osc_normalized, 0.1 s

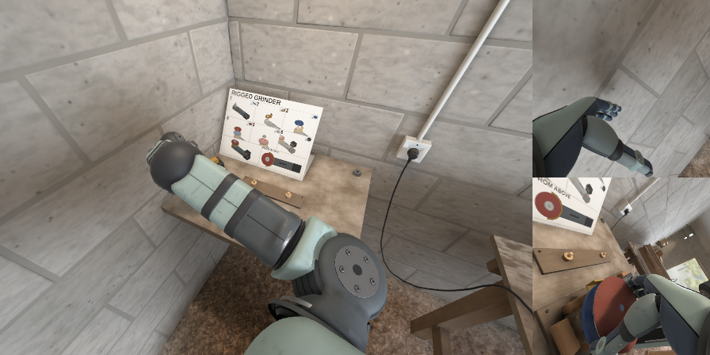R 476 -387 117, -16 1 -99, -92 -38 14, 81, tips 13 -14 100, 17 93 101, 4 90 105, -11 87 102. L 519 133 254, 5 4 -100, -100 -2 -5, 81, tips 13 11 103, 18 -89 104, 3 -90 105, -10 -90 102. Base. Head -58 45. Camera 99 -69 629, 38 -60 -70, -84 -54 0

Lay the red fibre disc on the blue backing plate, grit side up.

[-0.005, 0.000, -0.009, -0.005, 0.022, 0.000, -0.93, 0.000, 0.000, 0.000, 0.000, 0.000, 0.000, 0.000, 0.000, 0.000, 0.000, 0.000, 0.000, 0.000, 0.000, 0.000, 0.000, 0.000, 0.000, -1.00, 0.000, 0.000, 0.000, 0.000, 0.000, 0.000, 0.000, 0.000, 0.000, 0.000, 0.000, 0.000, 0.000, 0.000, 0.000, 0.000, 0.000]
